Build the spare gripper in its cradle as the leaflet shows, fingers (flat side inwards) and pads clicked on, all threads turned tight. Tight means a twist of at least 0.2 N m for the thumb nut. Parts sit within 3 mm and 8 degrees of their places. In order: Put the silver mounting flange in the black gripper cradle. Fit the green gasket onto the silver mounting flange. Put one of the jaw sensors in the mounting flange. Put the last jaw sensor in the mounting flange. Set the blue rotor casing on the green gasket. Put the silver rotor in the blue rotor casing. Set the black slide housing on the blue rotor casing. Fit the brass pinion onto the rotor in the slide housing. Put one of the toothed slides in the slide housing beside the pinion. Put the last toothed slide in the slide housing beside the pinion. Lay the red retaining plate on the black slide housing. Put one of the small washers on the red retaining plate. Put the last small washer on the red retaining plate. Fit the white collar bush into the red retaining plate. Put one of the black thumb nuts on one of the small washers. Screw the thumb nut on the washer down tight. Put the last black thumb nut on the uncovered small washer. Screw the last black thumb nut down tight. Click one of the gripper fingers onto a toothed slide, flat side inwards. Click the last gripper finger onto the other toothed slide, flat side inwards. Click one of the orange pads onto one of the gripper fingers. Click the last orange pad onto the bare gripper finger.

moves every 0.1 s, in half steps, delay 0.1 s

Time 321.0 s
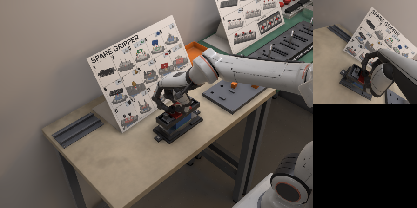C542 R505712478499600501433499574000t511550654i538580656m509563599r486559588l470558579e612632395

Rt507503498i495496497
Rt508503498i495497497
Rt509503497i494497497
Rt509504497i494496497
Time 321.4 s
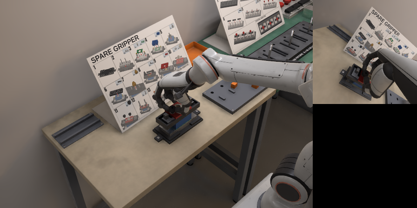C542 R505712478499600501433499574004t515548654i534583656m509563599r486559588l470558579e612632395

Rt509505497i494495497
Rt509505497
Ri497494497
Rt503497500i498502500
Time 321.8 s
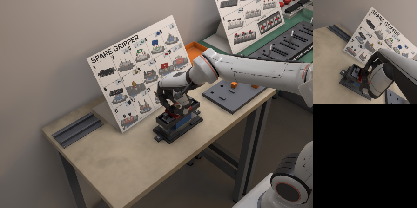C542 R505712478499600501433499574008t523545654i526585656m509563599r486559588l470558579e612632395

Rt501495500i499505500
Rt499495500i501505500
Rt494497500i505503500
Rt489501500i511499500
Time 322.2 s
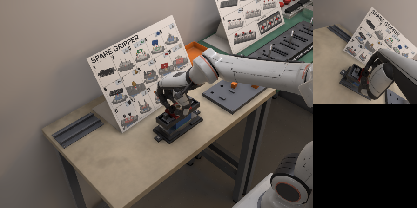C542 R505712478499600501433499574015t524540654i526590656m509563599r486559588l470558579e612632395

Rt486505500i514495500
Rt489506500i511494500
Rt495507500i504493499
Rt502508499i497492498
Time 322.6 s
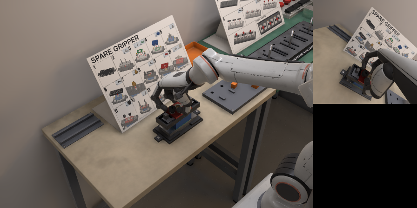C542 R505712478499600501433499574009t510544654i540586657m509563599r486559588l470558579e612632395

Rt506509498i495491497
Rt506506499i495494498
Rt506504499
Rt506503499i495496498
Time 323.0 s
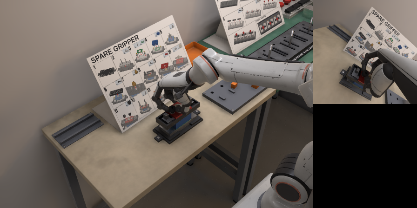C542 R505712478499600501433499574000t511550654i538581656m509563599r486559588l470558579e612632395

Rt507503498i495496497
Rt508503498i494497497
Rt509504497i494496497
Rt510504497i495496497
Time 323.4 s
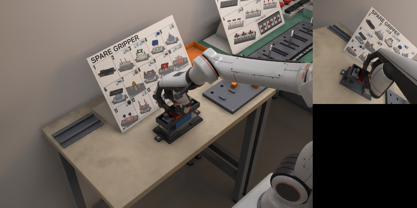C542 R505712478499600501433499574005t516547654i532584656m509563599r486559588l470558579e612632395

Rt509505497i495495497
Rt508506498
Rt503498500i497501500
Rt501496500i499504500
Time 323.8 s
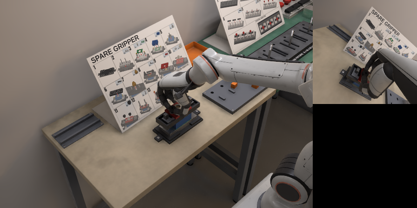C542 R505712478499600501433499574008t524545654i526586656m509563599r486559588l470558579e612632395

Rt500495500i500505500
Rt497496500i503504500
Rt492499500i509500500
Rt486503500i513496500
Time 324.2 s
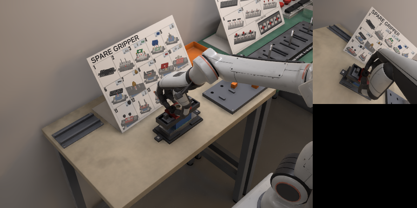C542 R505712478499600501433499574015t524540654i526590656m509563599r486559588l470558579e612632395

Rt487506500i513494500
Rt492507500i506494500
Rt500508499i500493499
Rt505509499i495491498
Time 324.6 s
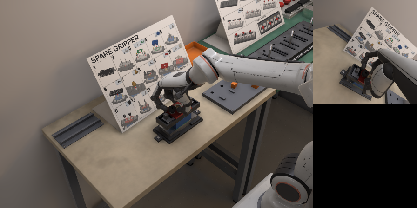C542 R505712478499600501433499574006t508546654i541584656m509563599r486559588l470558579e612632395

Rt506509498i495492497
Rt506505499i496495498
Rt506504499i496496498
Rt507503498i495496497
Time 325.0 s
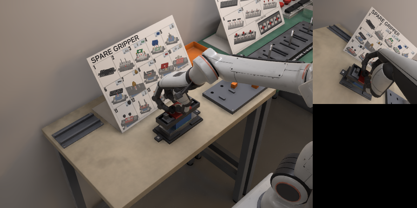C542 R505712478499600501433499575000t511550654i538581656m509563599r486559588l470558579e612632395

Rt508503498i495497497
Rt509503498i494496497
Rt509504497i494496497
Rt510505497i495495497
